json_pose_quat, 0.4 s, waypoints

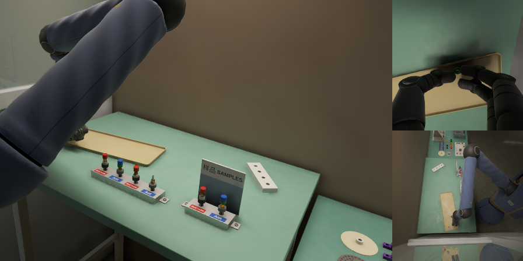R 692 -386 24, 1 0 -100, 81 58 1, 5, tips 0 -15 159, 15 14 161, -15 11 159. Base. Camera -394 -479 501, 88 -30 -37, -28 -95 9
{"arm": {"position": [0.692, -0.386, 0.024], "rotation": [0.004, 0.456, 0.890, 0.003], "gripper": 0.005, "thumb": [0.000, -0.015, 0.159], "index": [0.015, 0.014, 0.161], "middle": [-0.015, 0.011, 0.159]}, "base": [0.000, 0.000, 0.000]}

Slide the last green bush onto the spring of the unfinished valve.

{"arm": {"position": [0.630, -0.424, 0.059], "rotation": [0.005, 0.315, 0.949, 0.002], "gripper": 0.000, "thumb": [0.000, -0.013, 0.157], "index": [0.015, 0.010, 0.159], "middle": [-0.015, 0.011, 0.160]}}
